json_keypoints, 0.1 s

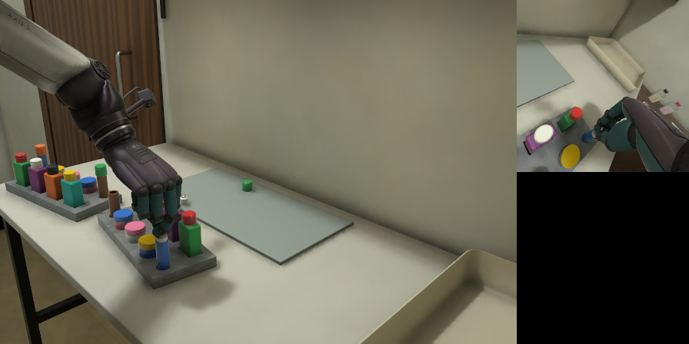R 407 -45 92, 0 0 -100, 20 -98 0, 0, tips 16 44 124, 24 52 126, 6 48 125, -10 41 61, -22 40 56. Base. Camera 32 -572 430, 70 61 -37, 66 -75 1
{"arm": {"points": [407.1, -45.6, 212.4, 405.4, -35.7, 92.4, 409.4, -55.3, 92.4], "thumb": [15.7, 43.6, 123.6], "index": [23.7, 51.6, 125.6], "middle": [5.7, 48.4, 125.0], "ring": [-10.3, 41.0, 61.3], "little": [-21.6, 39.6, 55.6]}, "base": [0.0, 0.0, 0.000]}

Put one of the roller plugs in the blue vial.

{"arm": {"points": [407.1, -45.7, 217.8, 405.4, -35.8, 97.8, 409.4, -55.4, 97.8], "thumb": [15.9, 49.4, 121.8], "index": [22.4, 47.6, 124.3], "middle": [5.5, 46.0, 123.8], "ring": [-10.5, 41.3, 61.1], "little": [-21.2, 40.0, 55.1]}, "base": [-0.1, 0.2, 0.000]}
